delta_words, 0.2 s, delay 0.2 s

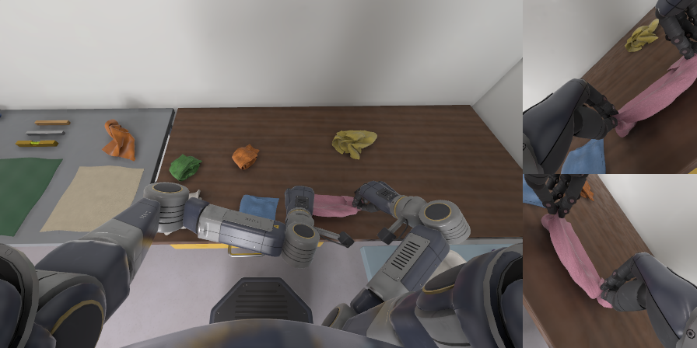R 301 606 274, 0 99 15, -48 -14 87, 0, tips 16 43 124, 23 53 127, 6 49 126, -13 47 122, -27 49 110. L 123 602 273, 5 96 28, -19 29 -94, 0, tips 14 -42 124, 21 -53 126, 5 -50 125, -13 -47 122, -28 -49 109. Base. Head 0 57. Camera 1470, 0 84 54, 100 0 0

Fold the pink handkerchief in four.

R up 16 away 8 cw 3t504538477i496475487m499488493r500501500l500500500 L left 1 up 14 away 8 tipnear 3 cw 1 tipleft 1t506463478i498525488m499510495r500500500l500500500 B500500500
